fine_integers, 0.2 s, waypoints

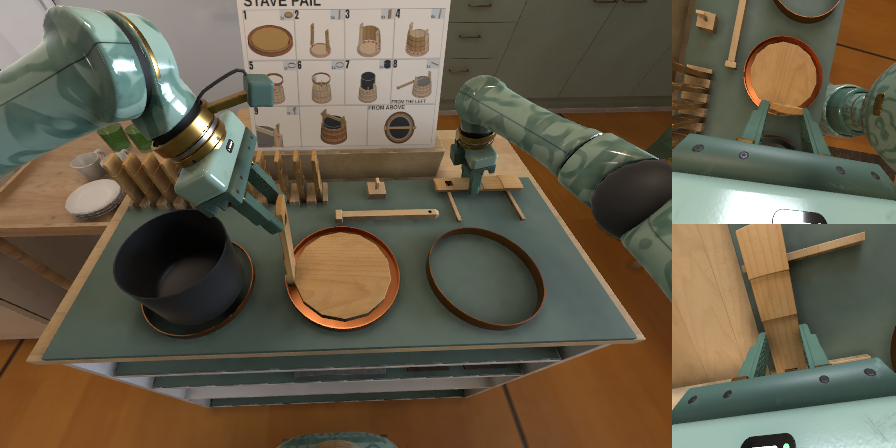R 643 -334 31, 0 -26 -97, -100 0 0, 40. L 418 72 202, 1 -47 -88, -100 0 -1, 39. Base. Camera 166 -2 486, 62 -2 -78, -3 -100 0
64337,-33415,3145,20800,-20771,2732,3988,41781,7180,20227,19463,-19530,4963,3891,0,0,0

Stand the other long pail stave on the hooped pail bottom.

64339,-33425,3280,20789,-20780,2732,2990,41816,7150,20208,19455,-19524,4989,2907,1,15,-2
